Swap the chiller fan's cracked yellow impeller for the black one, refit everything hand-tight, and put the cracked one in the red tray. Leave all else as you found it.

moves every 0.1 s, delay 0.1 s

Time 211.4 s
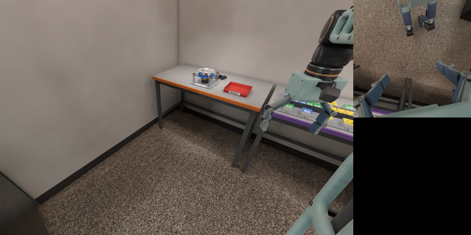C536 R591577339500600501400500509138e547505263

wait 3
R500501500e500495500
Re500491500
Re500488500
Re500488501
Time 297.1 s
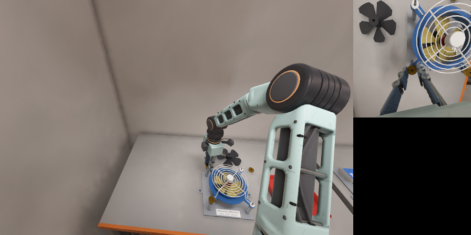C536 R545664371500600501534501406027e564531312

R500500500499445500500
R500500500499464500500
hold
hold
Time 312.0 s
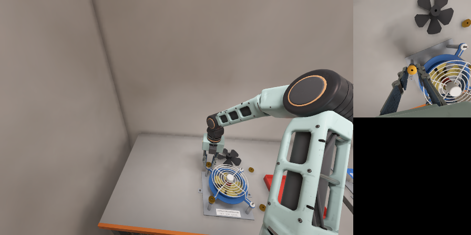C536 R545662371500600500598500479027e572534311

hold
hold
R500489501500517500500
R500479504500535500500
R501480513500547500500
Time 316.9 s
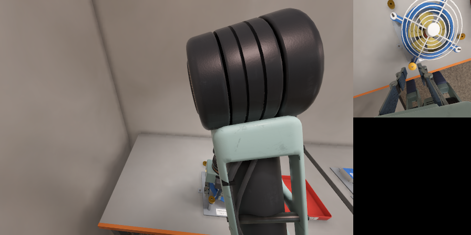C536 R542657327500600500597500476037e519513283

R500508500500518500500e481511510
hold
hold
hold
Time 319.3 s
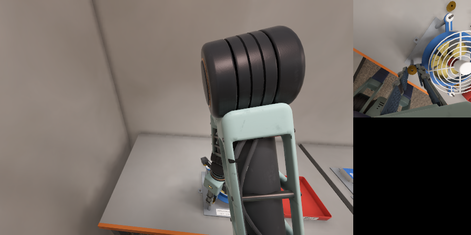C536 R542664327501600500562500579027e523516292

R501500500499440501500
R501500500499441501500
R501500500499441500500
R501500500499440500500
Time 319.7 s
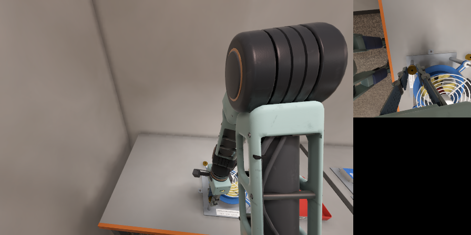C536 R542664327500600500477500597027e531514292

R501500500499441500500
R501500500499441500500
R501500501499440500500
R501500501499440500500
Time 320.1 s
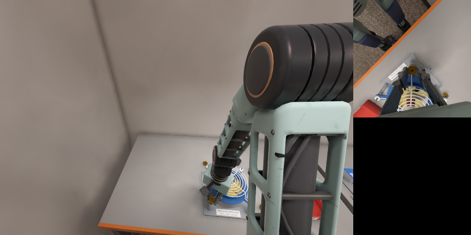C536 R542664327500600501410500543027e538514292

R501500501499441500500
R501500501499441500500
R501500501499440500500
R500500501500440500500
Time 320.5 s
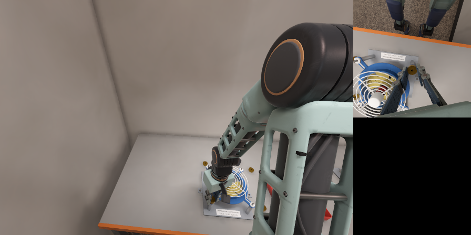C536 R542664327500600500410500457027e545514292

R500500500500440501500
R500500500500440501500
R500500500499441501500
R500501500499441500500
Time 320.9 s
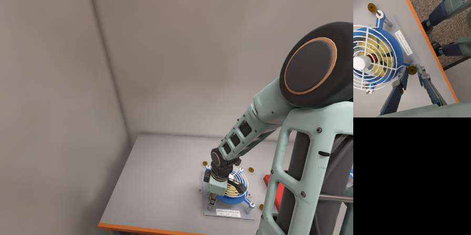C536 R542664327500600500478500402027e551514291

R500501500499440500500
R500501500499441501500
R500501500499440501500
R500500500499445500500
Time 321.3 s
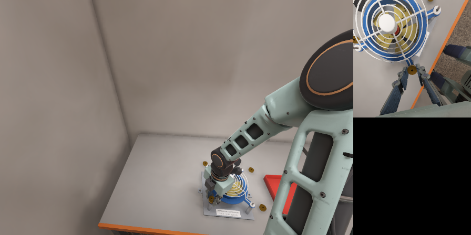C536 R542664327500600500563500422027e559516291

R500500500500466500500
R500500500500488500500
hold
R500501500500500500500
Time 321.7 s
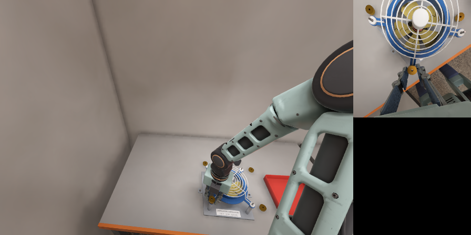C536 R542664327500600500589500455027e564517291

hold
R500501500500500500510
R500501500500500500508
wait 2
R500499499500504500500
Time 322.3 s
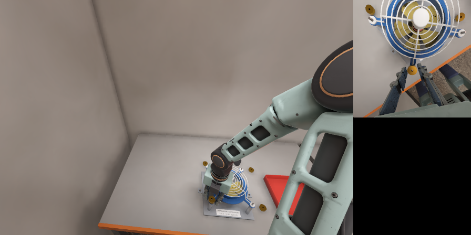C536 R542664327500600500589500455035e564517292

R500499499500525500500
R500500500500548500500
R500500500500558500500
R500500501500560500500
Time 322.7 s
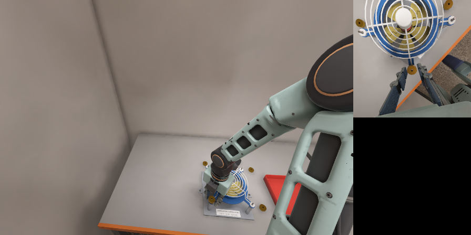C536 R542664327500600500567500426035e561516292

R500500500500559500500
R500500500500559499500
R500500500500560499500
R499500500500559500500
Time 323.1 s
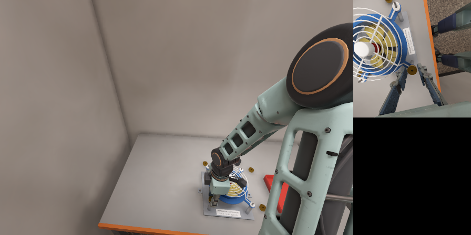C536 R542664327500600500484500401035e553515292

R500500500500559500500
R500500500500559500500
R500500500500559500500
R500500500500560500500
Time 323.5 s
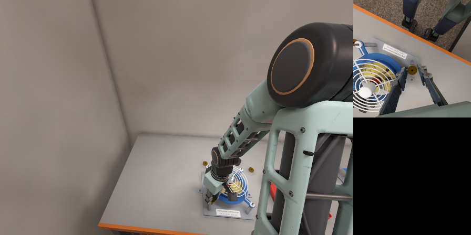C536 R542664327500600500413500451035e546514292

R500500500500560499500
R500500500500559499500
R500500500500559500500
R500500500500559500500
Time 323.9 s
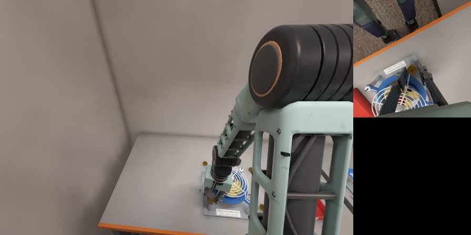C536 R542664327500600500407500538035e539514292

R500500500500559500500
R500500500500559499500
R500500499500558499500
R500500500500559500500
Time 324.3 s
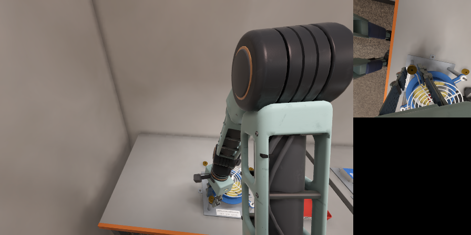C536 R542664327500600500472500596035e533514292

R500500500500559500500
R500500500500559499500
R500500500500559499500
R500500500500560499500
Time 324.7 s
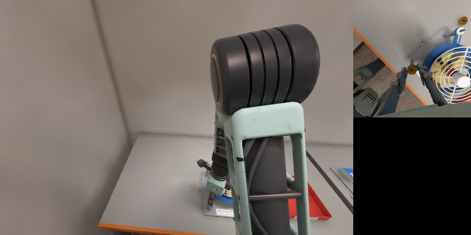C536 R542664327500600500557500582035e525515292

R500500500501559499500
R500500500501559500500
R500500499500559500500
R500500500500555500485
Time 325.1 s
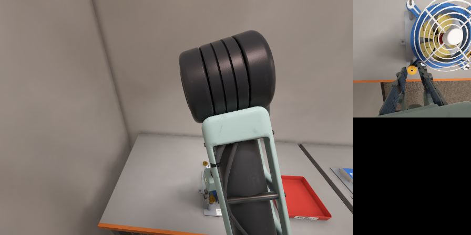C536 R542664327500600500600500506035e517518292

R499500500500535499500
R500500500
R500501500500501500500
R500501500500496500500
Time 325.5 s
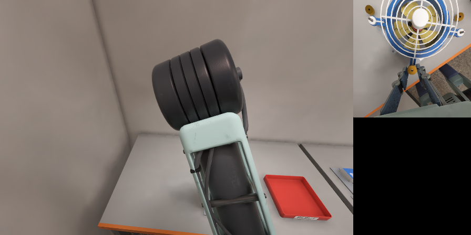C536 R542664327500600500589500454027e510520292

R500501500500475500492
R500501500499452501500
R500501500499441501500
R500501500500440501500
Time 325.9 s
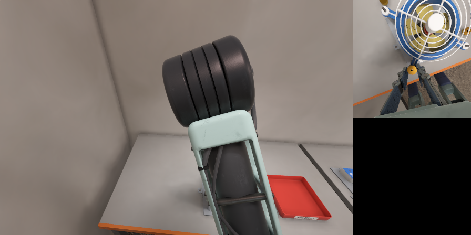C536 R542664327500600500599500489027e514518292

R500501500500439501500
R500501500500438501500
R500501500499439501500
R500501500499439501500
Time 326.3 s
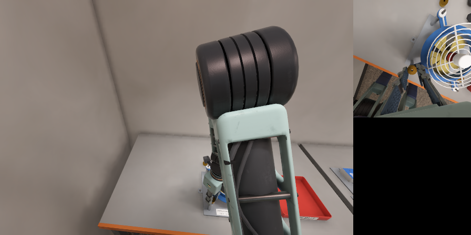C536 R542664327501600500571499570027e523516292

R501501500499439501500
R501501500499440501500
R501501500499439501500
R501501500499439501500
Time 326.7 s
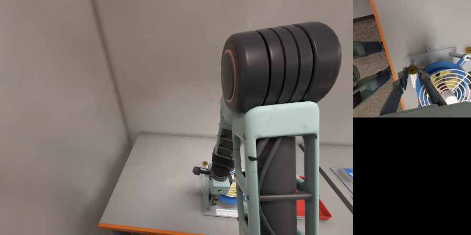C536 R542664327500600500490500599027e531514292

R501501500499439500500
R500501500499439500500
R500501500499439500500
R500501500500440500500
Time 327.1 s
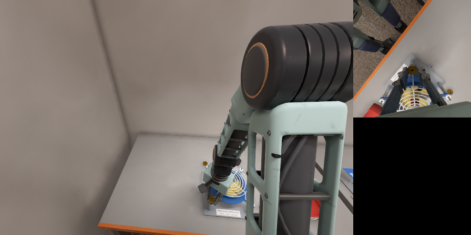C536 R542664327500600500415500553027e538514292

R500501500500439500500
R500501500499440500500
R500501500499440500500
R500501500500439501500
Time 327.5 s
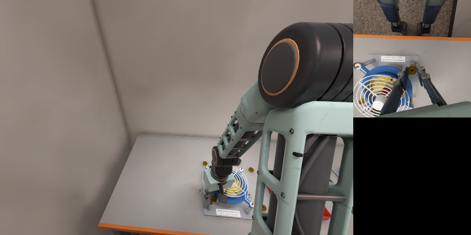C536 R542664327500600500405500468027e544514291

R500501500500439501500
R500501500499439500500
R500501500499439500500
R500501500499439501500
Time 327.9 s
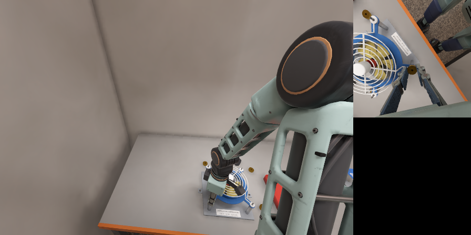C536 R542664327500600500467500406027e551514291

R500501500499440501500
R500501500499440500500
R500501500500440500500
R500501500499444500500
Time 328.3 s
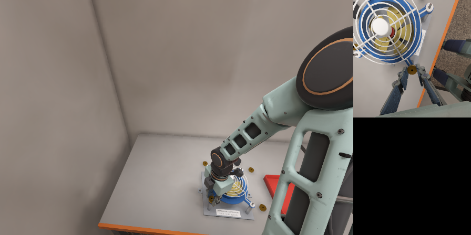C536 R542664327500600500553500415027e558515291

R500501500499465500500
R500501500500487500500
R500501500500498500500
hold
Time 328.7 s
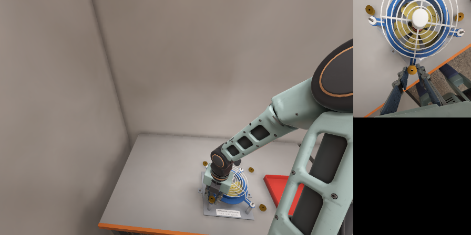C536 R542664327500600500589500455027e564517291

R500501500500500500510
R500501500500500500508
hold
hold
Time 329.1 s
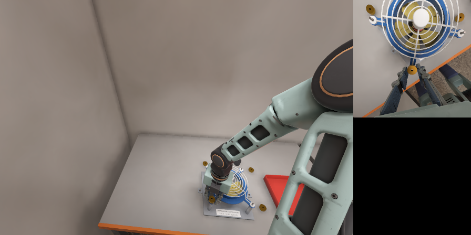C536 R542664327500600500589500455033e564517291

R500500500500505500500
R500500500500526500500
R500500500500547500500
R500500500500557500500
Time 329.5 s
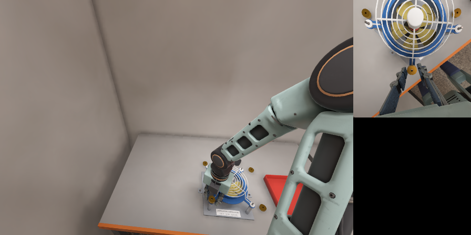C536 R542664327500600500581500441035e562516291

R500499500500559500500
R500500500500560500500
R500500500500560499500
R500500501500559499500
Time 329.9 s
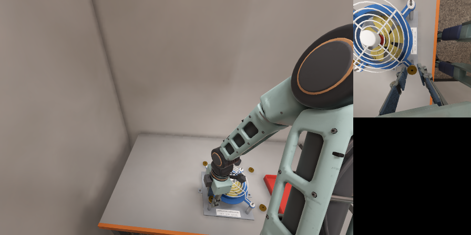C536 R542664327500600500506500400035e555515291

R500500500500560500500
R500500500500559500500
R500500500500560500500
R500500500500559499500
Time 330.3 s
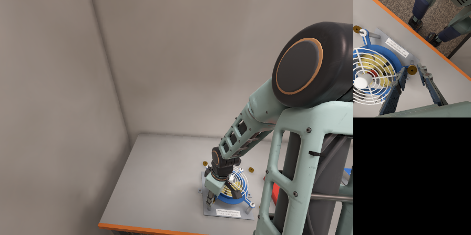C536 R542664327500600500426500433035e547514292

R500500500500558499500
R500500500500560500500
R500500500500559500500
R500500500500559500500
